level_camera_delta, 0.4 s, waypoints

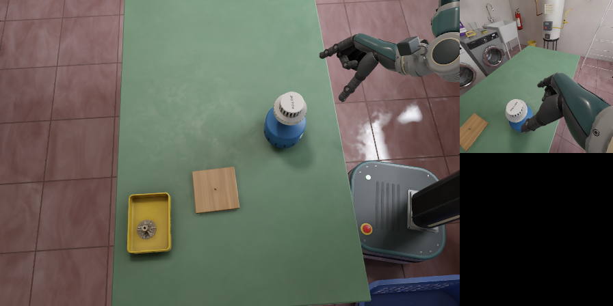R 221 672 431, -60 77 -19, -28 2 96, 65, tips 15 -8 124, 15 101 125, 6 43 74, -10 40 66, -21 39 60. Base. Camera 915, 0 94 35, 100 0 0

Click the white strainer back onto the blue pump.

R501499500500500498499t500501500i500501500m500500499r500500500l499501499 B500500500
